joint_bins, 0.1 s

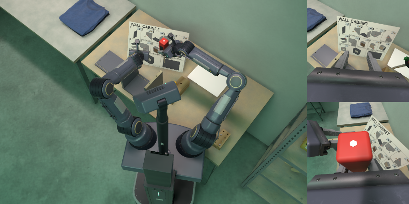R joints 11 46 67 87 125 -45 3, 535 94 419, 38 65 -66, 86 -51 0, 42. L joints -13 7 -4 114 112 -22 58, 536 220 377, 76 2 -65, 3 -100 0, 50. Torso joints 570. Base. Camera -552 -105 1924, 44 11 -89, 17 -98 -4

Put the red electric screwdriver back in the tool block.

135 128 128 135 126 134 127 74 128 128 128 128 128 128 128 116 128 128 128 128
